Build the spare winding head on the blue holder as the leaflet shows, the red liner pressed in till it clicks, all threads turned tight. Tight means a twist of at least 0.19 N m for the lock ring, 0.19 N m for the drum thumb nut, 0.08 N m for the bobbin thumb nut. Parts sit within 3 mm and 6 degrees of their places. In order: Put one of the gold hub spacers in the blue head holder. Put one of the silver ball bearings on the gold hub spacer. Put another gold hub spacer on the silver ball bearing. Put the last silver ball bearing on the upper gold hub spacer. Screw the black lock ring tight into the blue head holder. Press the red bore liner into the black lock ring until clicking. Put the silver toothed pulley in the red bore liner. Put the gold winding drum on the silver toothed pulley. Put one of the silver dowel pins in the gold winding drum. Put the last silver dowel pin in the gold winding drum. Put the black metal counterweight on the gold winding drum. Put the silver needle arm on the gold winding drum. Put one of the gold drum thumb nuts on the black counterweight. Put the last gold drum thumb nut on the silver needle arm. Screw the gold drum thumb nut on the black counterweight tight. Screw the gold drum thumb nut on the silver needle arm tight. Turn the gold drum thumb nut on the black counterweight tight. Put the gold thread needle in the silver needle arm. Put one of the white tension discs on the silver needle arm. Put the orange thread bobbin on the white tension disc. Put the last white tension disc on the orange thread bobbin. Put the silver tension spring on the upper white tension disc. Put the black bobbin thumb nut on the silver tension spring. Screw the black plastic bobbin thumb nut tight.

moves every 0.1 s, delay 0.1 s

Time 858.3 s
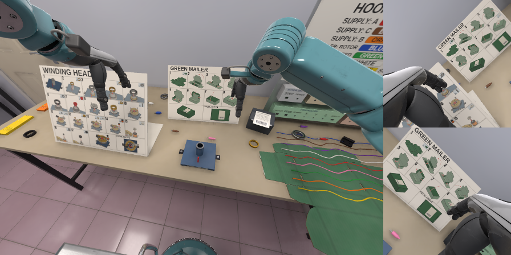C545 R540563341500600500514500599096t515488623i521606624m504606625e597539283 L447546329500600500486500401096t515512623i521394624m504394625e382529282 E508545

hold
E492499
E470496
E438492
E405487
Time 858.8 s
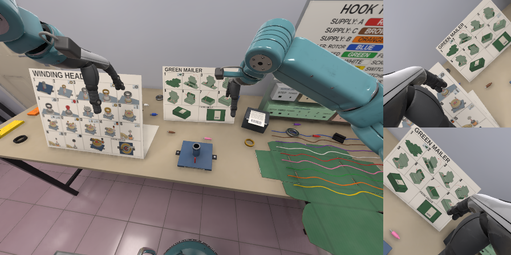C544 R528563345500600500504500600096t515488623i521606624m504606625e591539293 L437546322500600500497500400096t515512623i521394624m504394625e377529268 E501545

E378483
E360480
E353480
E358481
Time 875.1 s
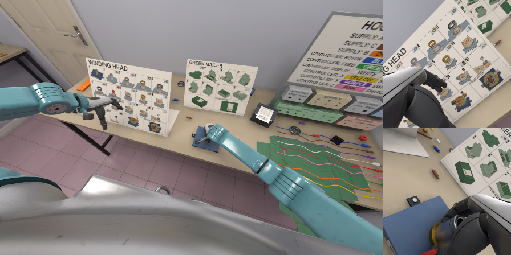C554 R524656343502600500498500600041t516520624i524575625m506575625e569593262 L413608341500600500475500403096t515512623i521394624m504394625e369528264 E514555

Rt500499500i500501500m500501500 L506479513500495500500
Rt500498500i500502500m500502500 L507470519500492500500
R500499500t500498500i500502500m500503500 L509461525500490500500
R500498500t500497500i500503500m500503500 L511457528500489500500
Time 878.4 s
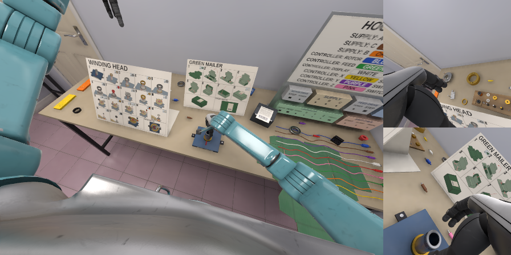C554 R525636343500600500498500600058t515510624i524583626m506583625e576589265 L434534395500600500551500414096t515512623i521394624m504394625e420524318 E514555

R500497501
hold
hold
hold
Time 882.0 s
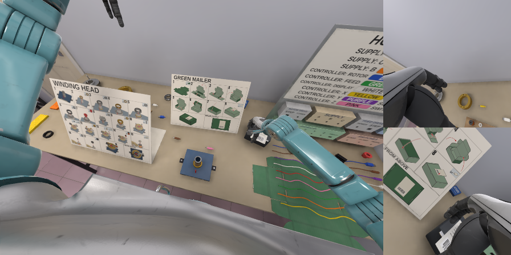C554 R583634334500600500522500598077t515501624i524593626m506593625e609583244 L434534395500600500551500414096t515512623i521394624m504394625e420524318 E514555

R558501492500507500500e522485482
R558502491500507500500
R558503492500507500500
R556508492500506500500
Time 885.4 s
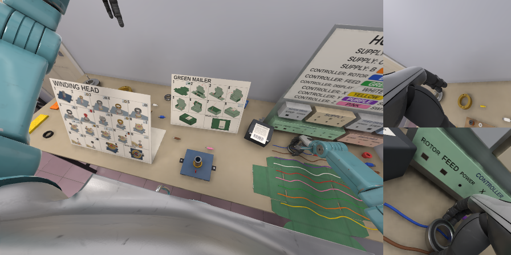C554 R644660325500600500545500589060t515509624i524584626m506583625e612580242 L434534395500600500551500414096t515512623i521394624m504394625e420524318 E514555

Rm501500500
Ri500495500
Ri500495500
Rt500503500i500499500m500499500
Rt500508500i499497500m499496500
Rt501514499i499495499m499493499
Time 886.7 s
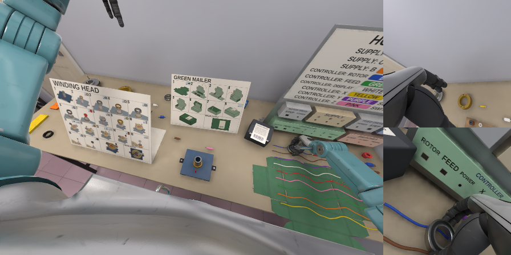C554 R644660325500600500545500589055t515510624i524580625m506581625e612580242 L434534395500600500551500414096t515512623i521394624m504394625e420524318 E514555

R500494500
R499488500
R497483499
R491477498500499501500e513490486
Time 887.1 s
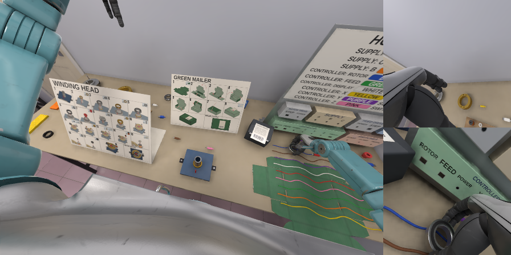C554 R643656325500600500545500589055t515510624i524580625m506581625e615579239 L434534395500600500551500414096t515512623i521394624m504394625e420524318 E514555

R482474498500497501500e515489483
R472473496500496500500
R465474494500495500500
R461473494500494500500t500514499
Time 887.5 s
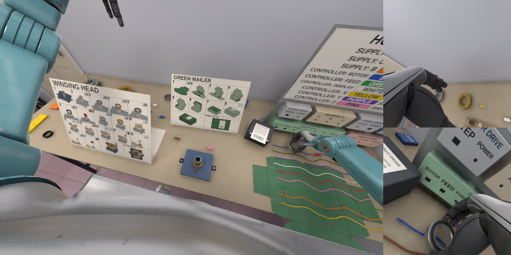C554 R633645323500600500540500592055t515510624i524580625m506581625e620575231 L434534395500600500551500414096t515512623i521394624m504394625e420524318 E514555

R458474494500494501500
R456477494500494501500
R456481493499494501500
R454487493499493500500
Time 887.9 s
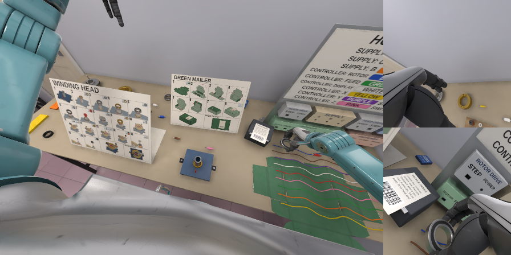C554 R615635321500600500532500595055t515510624i524580625m506581625e622574227 L434534395500600500551500414096t515512623i521394624m504394625e420524318 E514555

R452492493500493500500
R451497492500493501500
R451499492500492501500e493508504
R450500492499492500500e491510507
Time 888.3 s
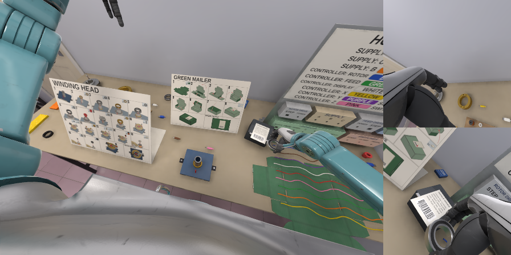C554 R594633318500600500522500598055t515510624i524580625m506581625e620577227 L434534395500600500551500414096t515512623i521394624m504394625e420524318 E514555

R450501493499493500500e488513508
R450501493500493500500e486515508
R451501492500493501500e485515509
R451502492500493501500
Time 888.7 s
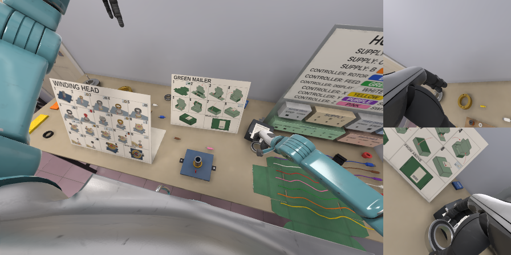C554 R573634315500600500512500599055t515510624i524580625m506581625e614583231 L434534395500600500551500414096t515512623i521394624m504394625e420524318 E514555

R451502492500492500500
R450501492500492500500
R450501492499493500500
R450501492500493500500
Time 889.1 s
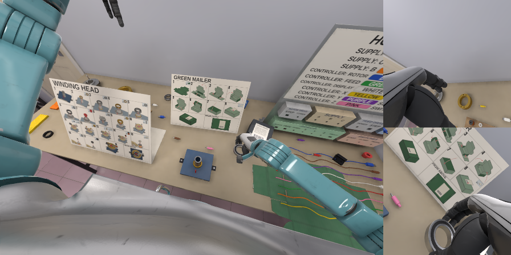C554 R552635312500600500501500600055t515510624i524580625m506581625e605591236 L434534395500600500551500414096t515512623i521394624m504394625e420524318 E514555

R451501493500493500500e475513514
R451502492500493501500e474512514
R451501493500493501500e472512514
R451501492500493500500e469512513
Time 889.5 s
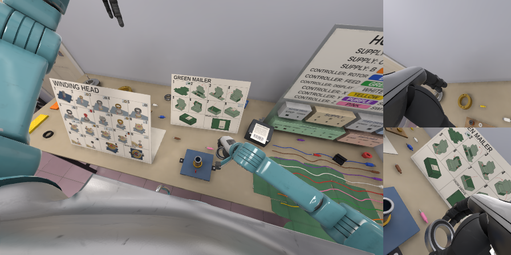C554 R532635309500600500491500600055t515510624i524580625m506581625e593596241 L434534395500600500551500414096t515512623i521394624m504394625e420524318 E514555

R451501492500493500500e468510513
R456501493500493500500
R463501494500494500500
R473500496500496500500
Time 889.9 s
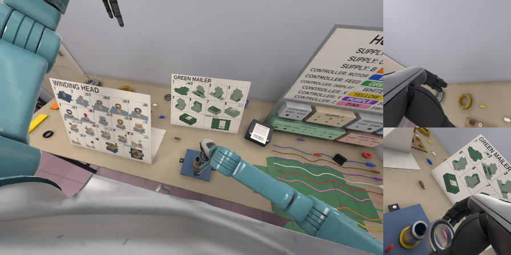C554 R513636306500600500481500598055t515510624i524580625m506581625e581600246 L434534395500600500551500414096t515512623i521394624m504394625e420524318 E514555

R483500497500498501500
R492500499500499501500t499514499
hold
hold
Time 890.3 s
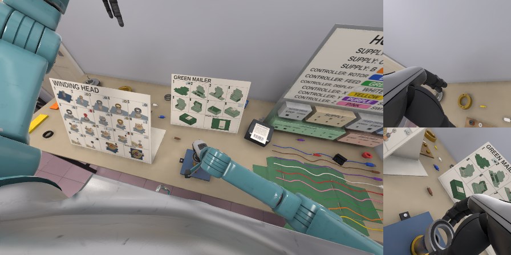C554 R508636305500600500479500598055t514510624i524580625m506581625e578600247 L434534395500600500551500414096t515512623i521394624m504394625e420524318 E514555

hold
R500501500500500499500
R499503499
R499506499
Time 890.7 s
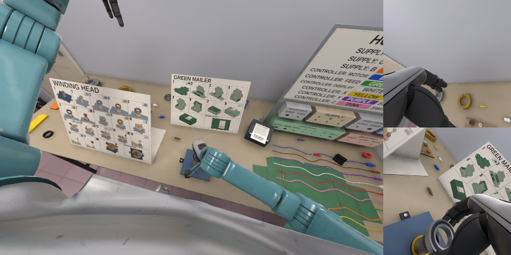C554 R508637305500600500479500598055t513510624i524580625m506581625e577600247 L434534395500600500551500414096t515512623i521394624m504394625e420524318 E514555

R499509500500500499500
R500510500
R500510500t502514499
R500510500
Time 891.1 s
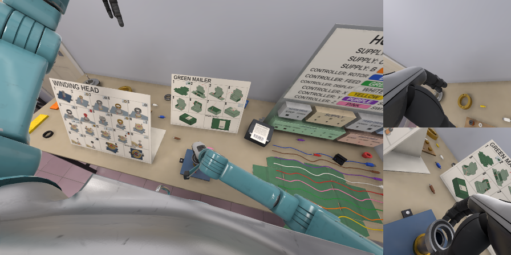C554 R508641305501600500479501598055t513510624i524580625m506581625e577601246 L434534395500600500551500414096t515512623i521394624m504394625e420524318 E514555

R500511500
R500514499
R500516499
R500516499
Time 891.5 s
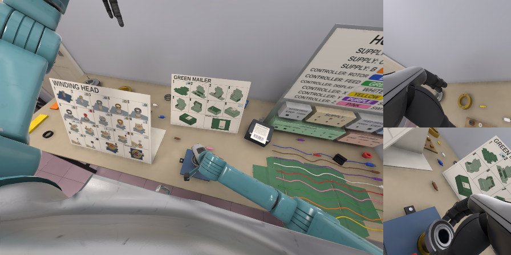C554 R508646305501600500479500598055t514510624i524580625m506581625e576602244 L434534395500600500551500414096t515512623i521394624m504394625e420524318 E514555

R500516499
R500514499e500500499
R500511499
R500508499
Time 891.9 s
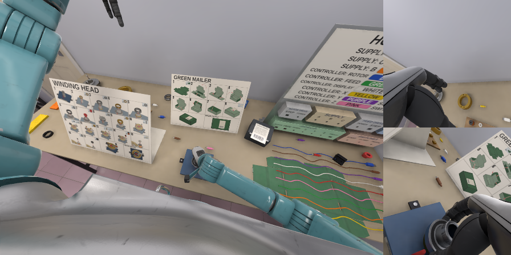C554 R508652305501600500479500598055t514510624i524580625m506581625e576602244 L434534395500600500551500414096t515512623i521394624m504394625e420524318 E514555

R500505499
hold
hold
hold
Rt501507500i500496500m500496500 L501502495500502500500
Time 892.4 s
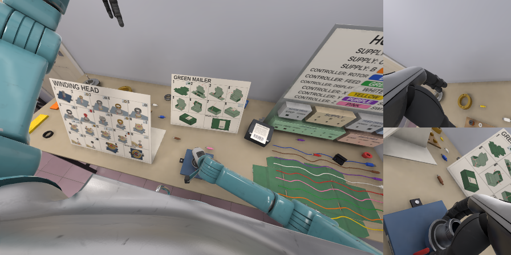C554 R508654305501600500479500598055t514510624i524580625m506581625e576602243 L434534395500600500551500414096t515512623i521394624m504394625e420524318 E514555

Rt500499500i500499500m500499500 L501506489500505500500
Ri500501500m500501500 L502511480500509500500
Rt500498500i500502500m500502500 L502516471500513500500
R500498500t500498500i500502500m500502500 L503521463500516500500
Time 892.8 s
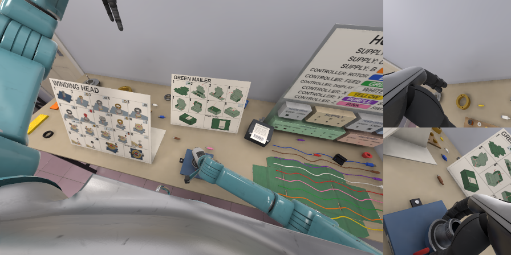C554 R508654305501600500479500598058t514509624i524582625m506583626e576602243 L435538389499600500542501409096t515512623i521394624m504394625e410531315 E514555

R500496500t500497500i500503500m500502500 L504525459499518499500
R500491500t500493500i500508500m500508500 L505528458499519499500
R501486501t501495500m500507500 L504530458499519499500
R503479502 L504531459499518500500e464513468
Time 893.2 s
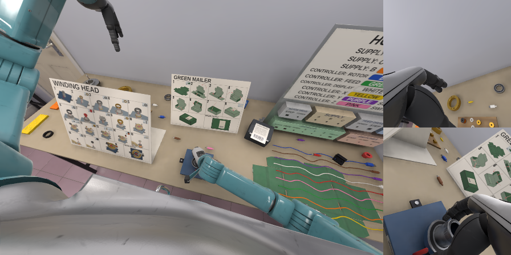C554 R508651305501600500479500598068t514504625i524587626m506588626e576602244 L437548372499600501518501402096t515512623i521394624m504394625e394541304 E514555

R507475503500501500500 L504532461499518500500
R515472506500502500500 L505534462498518499500
R525471510500503500500 L504534463498517499500
R534470514500505500500e524488507 L504531467499515499500
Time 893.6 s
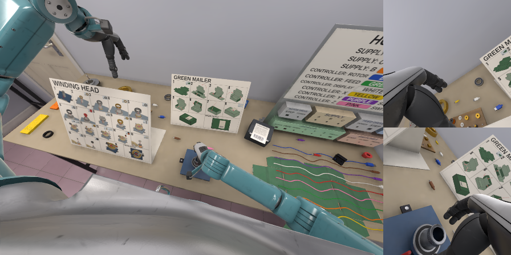C554 R513640307501600500481500598073t515503625i524591626m506591626e581600246 L438562356499600501492500400096t515512623i521394624m504394625e381543290 E514555

R541469516500506500500 L503527473499512499500
R545469516500506500500 L503520481499509499500
R546470515500506500500 L502513488499506500500
R547470513500506500500 L501506494
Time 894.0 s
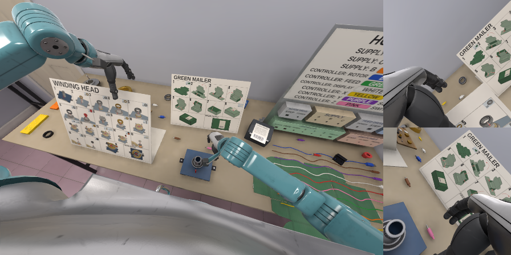C554 R530627313501600500489500599073t515503625i524591626m506591626e593594247 L439572346500600500476500403096t515512623i521394624m504394625e375540281 E514555

R548470512500506500500 L500502498
R549471508499507500500 L500501499500500499500
R550471506500507500500e530478494
R550473501500507499500
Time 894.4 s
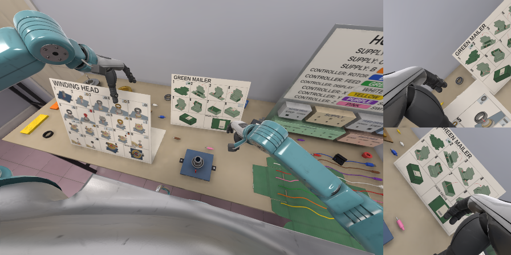C554 R550615317500600500498500600073t515503625i524591626m506591626e605586245 L439573345500600500475500403096t515512623i521394624m504394625e374540279 E514555

R551474498500507499500
R551475494500507500500
R552477491500507500500
R551478486499507500500
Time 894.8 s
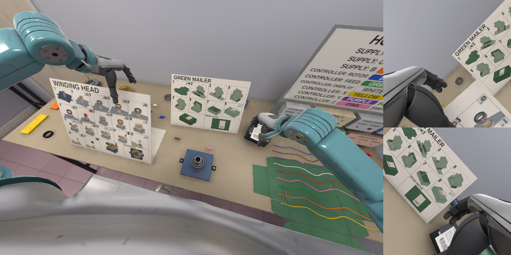C554 R572604315500600501508499600073t515503625i524591626m506591626e618577237 L439573345500600500475500403096t515512623i521394624m504394625e374540279 E514555

R551479483499507500500
R550481481500507500500
R550483479500507500500
R545485480500506500500e520459462
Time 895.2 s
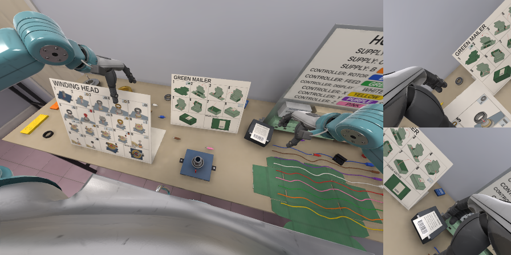C554 R593595308500600500518500598073t515503625i524591626m506591626e628564221 L439573345500600500475500403096t515512623i521394624m504394625e374540279 E514555

R538487482500505500500
R527490487500504500500
R517494492
R508497496
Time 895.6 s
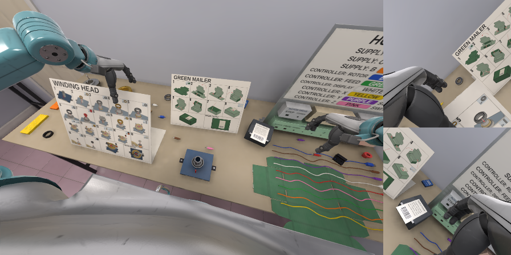C554 R607590301500600500525500597073t515503625i524591626m506591626e632550211 L439573345500600500475500403096t515512623i521394624m504394625e374540280 E514555

hold
hold
hold
B501503503
B503511513
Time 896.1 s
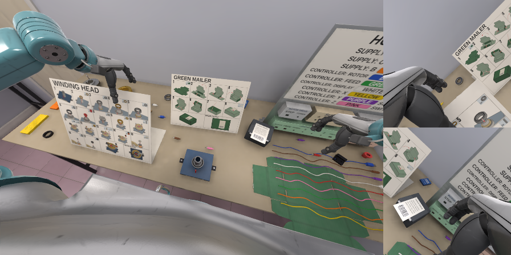C554 R609590300500600500525500597073t515503625i524591626m506591626e632548210 L439573345500600500475500403096t515512623i521394624m504394625e374540279 E514555

B507522526
B511534539
B514544550
B516552559
